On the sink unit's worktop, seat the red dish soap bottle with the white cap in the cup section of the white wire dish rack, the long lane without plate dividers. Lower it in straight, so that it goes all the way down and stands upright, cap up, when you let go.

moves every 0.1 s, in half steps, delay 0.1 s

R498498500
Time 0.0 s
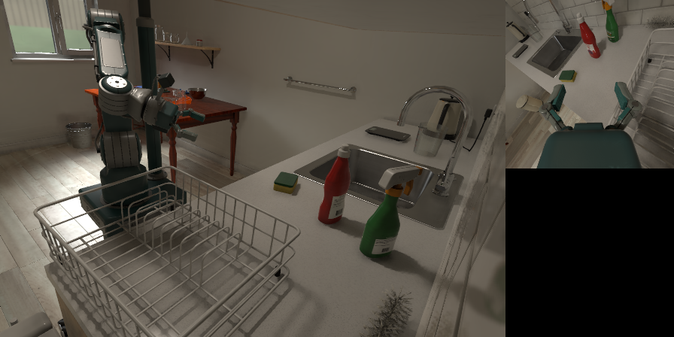C524 R468550416595531502492532406070

R514496501498498502500
R538492501496498506500
R564488500493496510500
R586486502491492513500
R600484503489492515500
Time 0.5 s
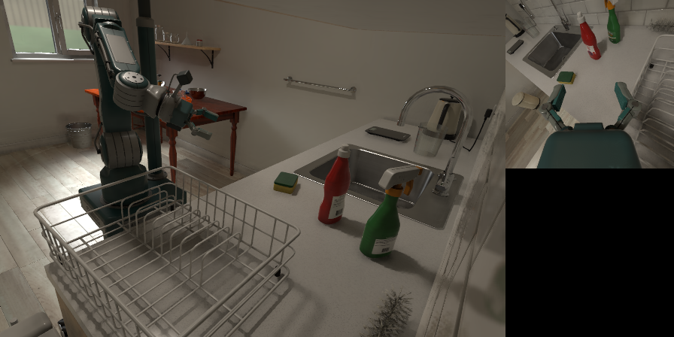C524 R482549417592538504493527404070

R606484505487492515500
R608486505487492515500
R608488503489492515500
R608490503489492513500
R608492503487492513500
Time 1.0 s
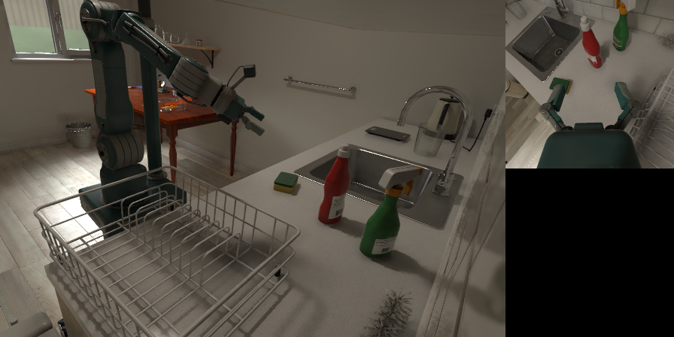C524 R511546419585552506498515401070

R608494503487492515500
R608498505489492515500
R606506505489492515500
R604514503487492515500
R588520502489492511500
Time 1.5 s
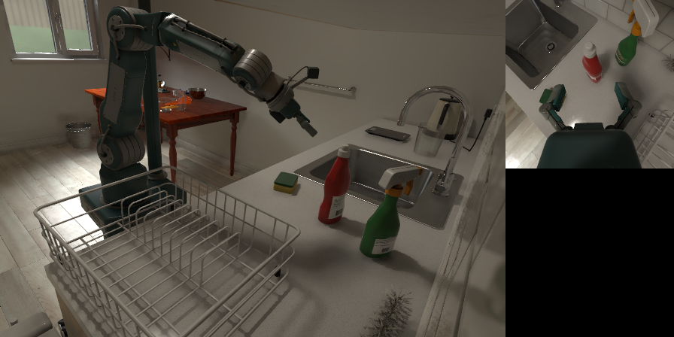C524 R541549420575565506504504400070

R564524502493494510500
R536518500496498506500
hold
hold
R496496500
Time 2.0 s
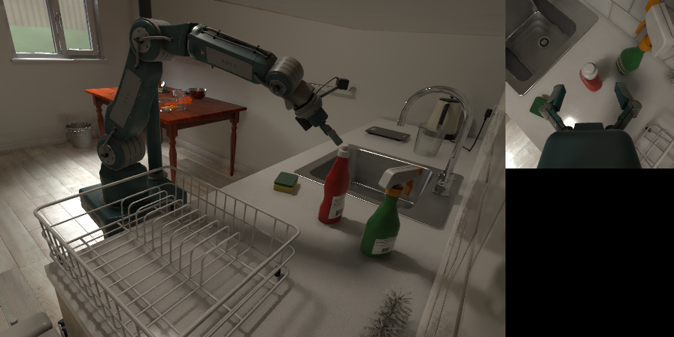C524 R551553421572569505507500400070

hold
R496496500
R494494500
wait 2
R498498500
R508514501
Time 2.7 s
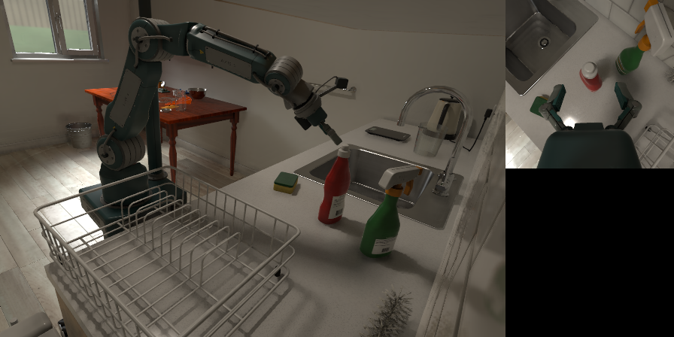C524 R551553421572569505507500400070

R520528501
R528534502
R528528502
R524522502498498500500
R518516501
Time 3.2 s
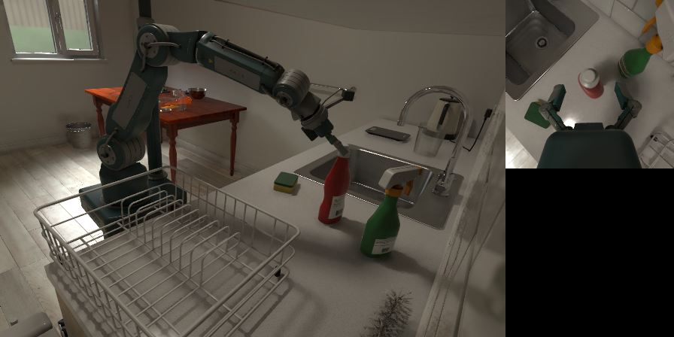C524 R557561421572569505507500400070

R514512501
R510508501
hold
hold
R496496500500500498460
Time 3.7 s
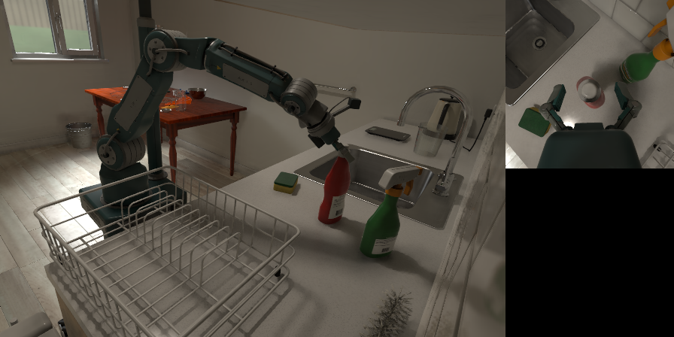C524 R561564421572569505508499400070

R496498500500500498460
R496498500500500500460
R498496500500500500460
R498494500500500500460
R496498500500500500490
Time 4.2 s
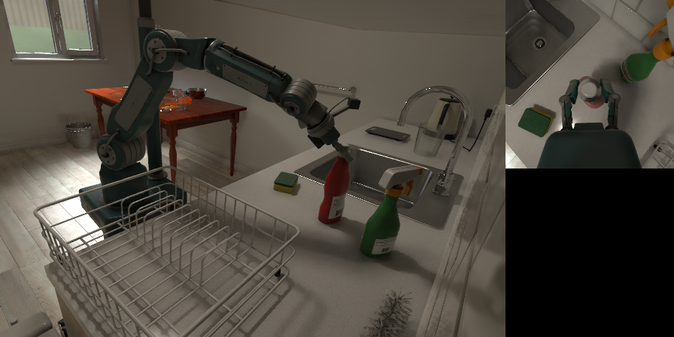C524 R561564421572569505508500400030

R496494500500500500490
R498472500500500500490
R498446500
R496428502
R494428500
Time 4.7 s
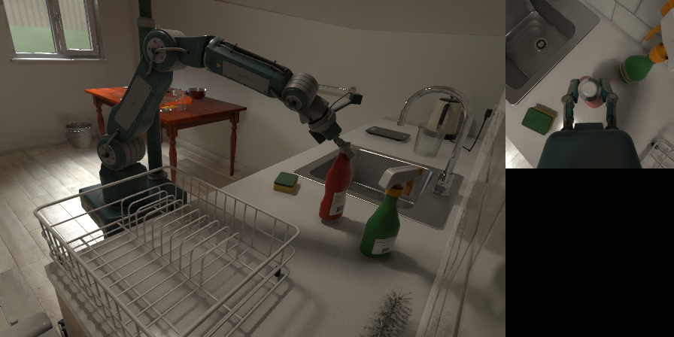C524 R561557421572569505508500400030

R496450500
R496478500
hold
hold
R481480511
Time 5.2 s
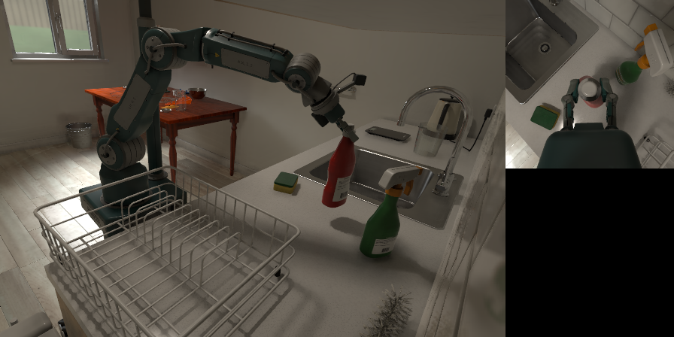C524 R561550421572569505508500400030

R466466522500502500500
R446448530500510500500
R430442531500516500500
R416434524500520498500
R407438512502524498500
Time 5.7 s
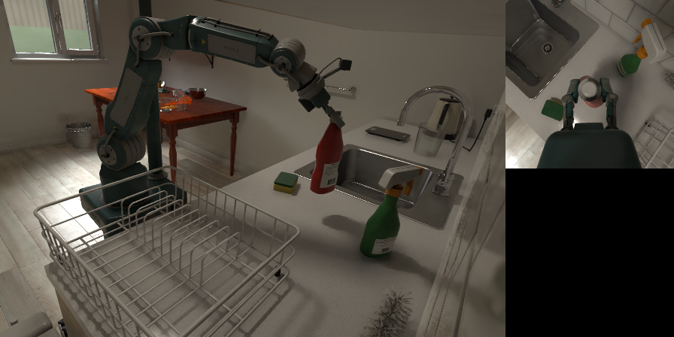C524 R548540428572569499499499400030

R400444495502524500500
R399450481500524500500
R398458467500524500500
R399464457500524500500
R401472445500526500500
